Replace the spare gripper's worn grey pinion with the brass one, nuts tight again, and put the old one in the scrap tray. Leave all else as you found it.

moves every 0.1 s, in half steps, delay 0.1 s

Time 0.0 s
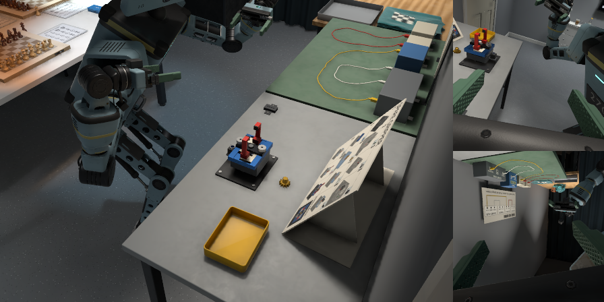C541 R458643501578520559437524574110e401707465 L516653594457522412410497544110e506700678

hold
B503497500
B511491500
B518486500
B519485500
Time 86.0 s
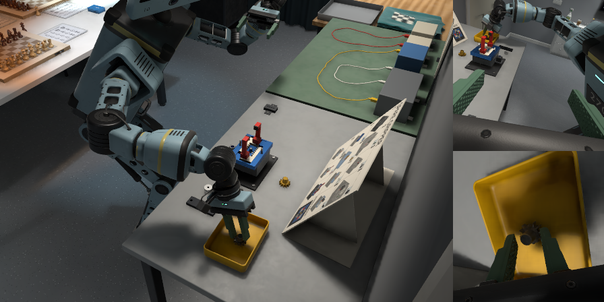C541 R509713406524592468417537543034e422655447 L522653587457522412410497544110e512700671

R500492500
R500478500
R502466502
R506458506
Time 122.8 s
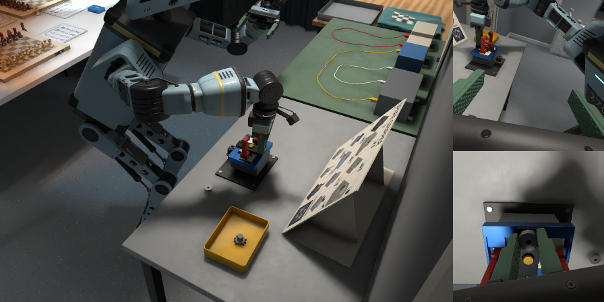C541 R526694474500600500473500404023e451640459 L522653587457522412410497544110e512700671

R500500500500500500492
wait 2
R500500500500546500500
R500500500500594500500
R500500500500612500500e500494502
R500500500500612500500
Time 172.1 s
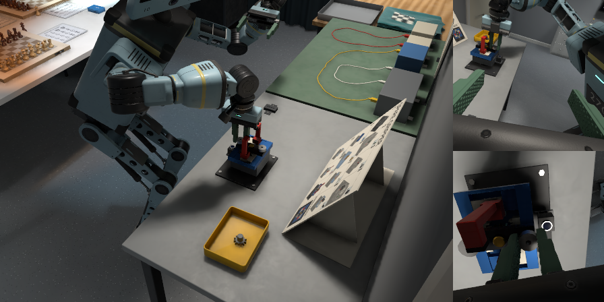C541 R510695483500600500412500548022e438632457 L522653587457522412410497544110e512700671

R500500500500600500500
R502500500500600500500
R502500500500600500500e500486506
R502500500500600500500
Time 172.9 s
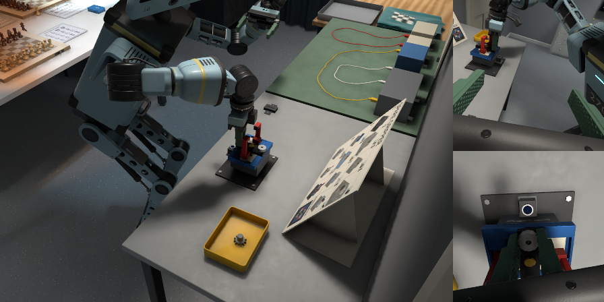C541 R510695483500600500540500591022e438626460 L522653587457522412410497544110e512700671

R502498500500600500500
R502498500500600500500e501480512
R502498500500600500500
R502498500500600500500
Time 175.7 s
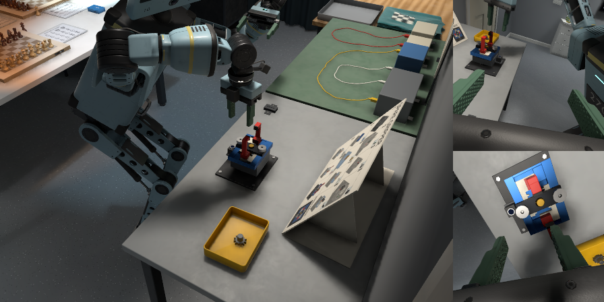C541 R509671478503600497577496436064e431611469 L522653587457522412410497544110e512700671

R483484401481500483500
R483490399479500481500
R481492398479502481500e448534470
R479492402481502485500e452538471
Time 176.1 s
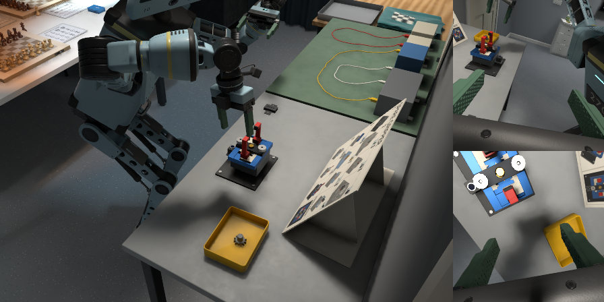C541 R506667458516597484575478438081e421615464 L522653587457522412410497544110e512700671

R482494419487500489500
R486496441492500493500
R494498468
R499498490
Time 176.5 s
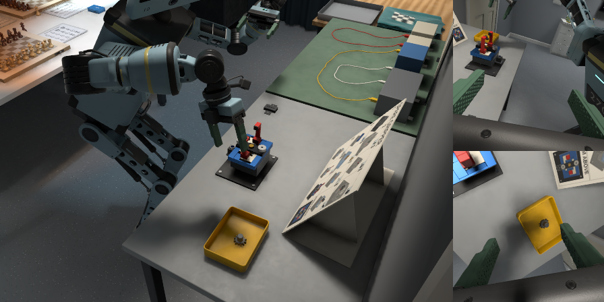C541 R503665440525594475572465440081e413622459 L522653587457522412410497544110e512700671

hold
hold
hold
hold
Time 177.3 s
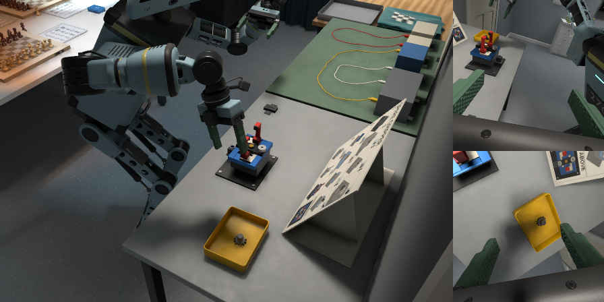C541 R502665439525593474572465440081e412622459 L522653587457522412410497544110e512700671

hold
hold
hold
hold
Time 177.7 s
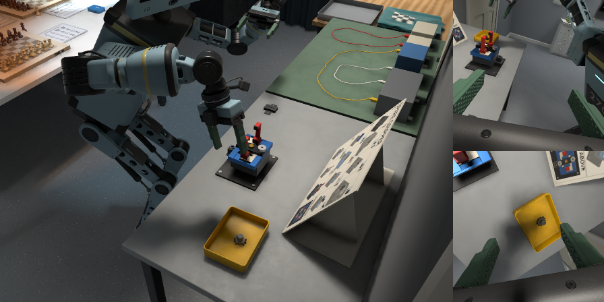C541 R502665439525593474572465440081e412622459 L522653587457522412410497544110e512700671

done
